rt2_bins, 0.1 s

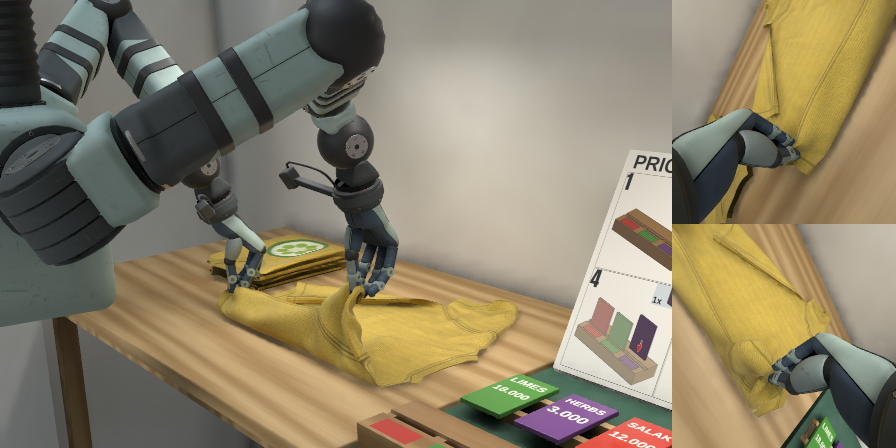R 448 -37 105, -33 -16 -93, 84 40 -36, 0, tips 13 32 105, 18 42 105, 4 40 106, -10 38 102. L 368 249 45, -28 2 -96, -96 5 28, 0, tips 13 -32 105, 19 -43 106, 3 -42 107, -10 -39 102. Base. Camera -22 -1080 465, 38 90 -23, 91 -40 -5

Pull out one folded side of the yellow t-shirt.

0 132 130 125 127 131 133 255 128 128 128 128 128 128 128 128 128 128 128 128 130 128 127 129 130 131 255 128 128 128 128 128 128 128 128 128 128 128 128 128 128 128
